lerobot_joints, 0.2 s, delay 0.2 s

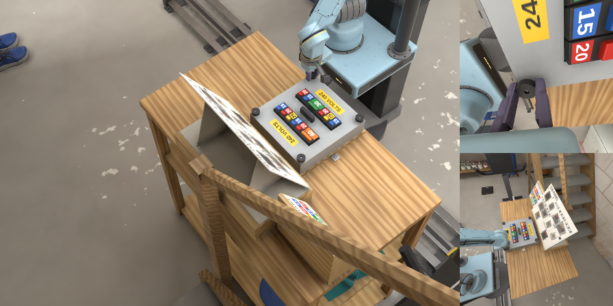R joints -72 15 -51 130 5 49 85, 367 163 82, 0 0 -100, 100 2 0, 25. Torso joints 452. Base. Camera 1253 1090 1613, -27 -47 -84, -81 59 -6
{"j1.pos": -72.5, "j2.pos": 14.7, "j3.pos": -51.3, "j4.pos": 129.7, "j5.pos": 4.6, "j6.pos": 48.9, "j7.pos": 84.9, "grip.pos": 35, "t1.pos": 451.7, "forward.pos": 0.0, "left.pos": 0.0, "turn_left.pos": 0.0}

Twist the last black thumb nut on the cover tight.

{"j1.pos": -76.2, "j2.pos": 15.7, "j3.pos": -56.6, "j4.pos": 130.2, "j5.pos": 6.9, "j6.pos": 49.3, "j7.pos": 102.2, "grip.pos": 0, "t1.pos": 451.8, "forward.pos": 0.0, "left.pos": 0.2, "turn_left.pos": 0.0}
